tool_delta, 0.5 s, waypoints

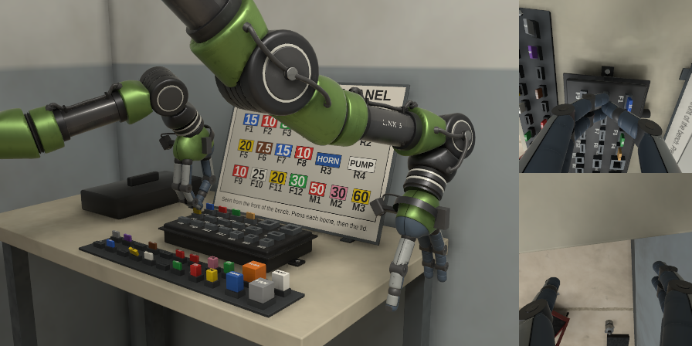R 238 371 844, 0 100 0, 66 0 75, 126, tips 0 -75 146, 12 74 147, -12 74 147. L -129 303 1108, 0 100 1, 63 -1 77, 0, tips 0 3 144, 12 -4 145, -12 -4 145. Base. Camera 376, 0 22 98, 100 1 0

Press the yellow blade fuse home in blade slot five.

R500501501500500500500 L500500491501500500500t500483490i500515493m500514494 B500500500
